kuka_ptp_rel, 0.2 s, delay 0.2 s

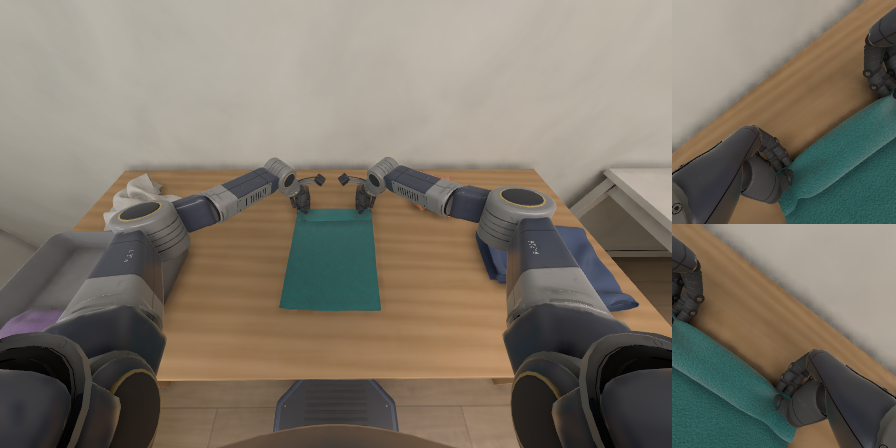R joints 16 76 -100 49 74 -50 39, 652 -88 818, -20 8 -98, 98 7 -20, 4, tips 16 40 122, 21 58 125, 4 59 125, -13 56 121, -28 57 109. L joints 20 73 -93 51 67 -53 36, 651 110 818, -20 -8 -98, -98 7 20, 4, tips 16 -41 122, 21 -59 124, 4 -62 124, -13 -57 122, -28 -59 110. Torso joints 572. Base. Head 0 52. Camera 109 0 1427, 62 0 -79, 0 -100 0

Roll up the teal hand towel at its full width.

R: PTP_REL {A1 2.72, A2 1.33, A3 -2.86, A4 6.53, A5 -5.87, A6 2.88, A7 8.08}
R: GRIP(0.0)
R: SET_thumb({thumb_x 0.2, thumb_y 1.2, thumb_z -0.6})
R: SET_index({index_x 0.2, index_y -1.2, index_z -0.2})
R: SET_middle({middle_x 0.0, middle_y -1.1, middle_z 0.1})
R: SET_little({little_x -0.1, little_y -1.3, little_z 0.0})
L: PTP_REL {A1 3.28, A2 0.18, A3 -1.88, A4 6.64, A5 -5.92, A6 2.17, A7 6.50}
L: GRIP(0.0)
SET_torso({t1 0.9})
